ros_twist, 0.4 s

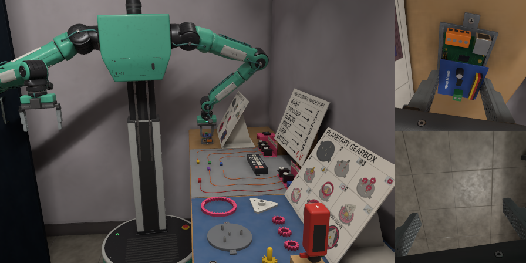R 455 -350 289, 0 0 -100, 0 100 0, 110. L -162 369 45, -32 4 -95, -12 -99 0, 55. Base. Camera 1675 65 563, -96 13 -26, 14 99 -3

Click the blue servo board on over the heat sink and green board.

right_twist: {linear: {x: 0.000, y: 0.000, z: 0.000}, angular: {x: 0.00, y: 0.00, z: 0.00}}
right_gripper: {position: 0.110}
left_twist: {linear: {x: -0.002, y: 0.001, z: -0.022}, angular: {x: 0.03, y: 0.02, z: 0.00}}
left_gripper: {position: 0.046}
cmd_vel: {linear: {x: 0.000, y: 0.000}, angular: {z: 0.000}}
